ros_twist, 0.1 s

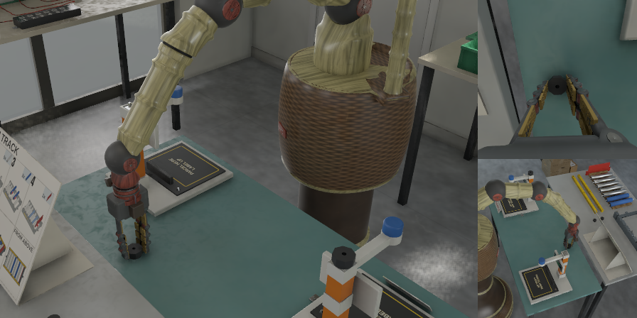R 686 233 26, -1 -1 -100, -90 -44 1, 40. Base. Camera 757 1409 1050, -24 -80 -55, -96 28 1

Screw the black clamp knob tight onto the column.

twist: {linear: {x: 0.011, y: -0.004, z: 0.101}, angular: {x: 0.00, y: 0.00, z: 0.00}}
gripper: {position: 0.030}
cmd_vel: {linear: {x: 0.000, y: 0.000}, angular: {z: 0.00}}
